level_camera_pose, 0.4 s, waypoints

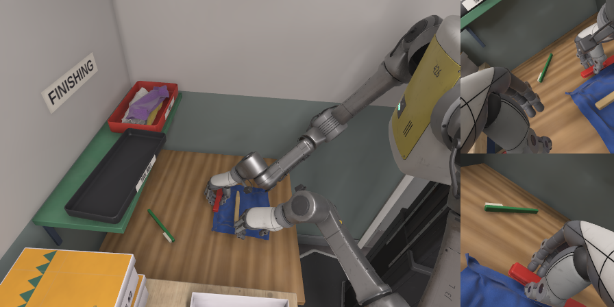R -19 827 646, -8 99 -6, -99 -7 13, 15, tips 16 33 135, 25 65 135, 6 65 135, -12 64 131. L 101 722 455, -5 99 10, 99 7 -14, 39, tips 14 -23 135, 25 -78 136, 7 -78 135, -12 -79 131. Base. Camera 885, 3 66 75, 100 -4 0
R495707411492599494401493513015t500500500i500500500m500500500r500500500 L525680364495599510599507486039t500500500i500500500m500500500r500500500 B500500500

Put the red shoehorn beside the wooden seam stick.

R505709407493600493401494508000t500515496i499494498m500496498r500497499 L525681364
